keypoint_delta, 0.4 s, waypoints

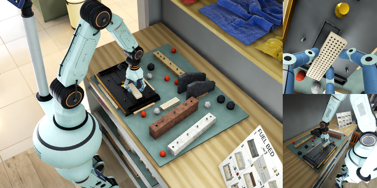R -97 1355 1352, -3 100 -2, 86 4 51, 40, tips 0 -31 147, 23 14 145, -23 14 145. Base. Camera 1436, -3 72 69, 100 5 0

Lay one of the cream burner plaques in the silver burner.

R485516496511501506484500492t500511496i497492498m502492498 B500500500
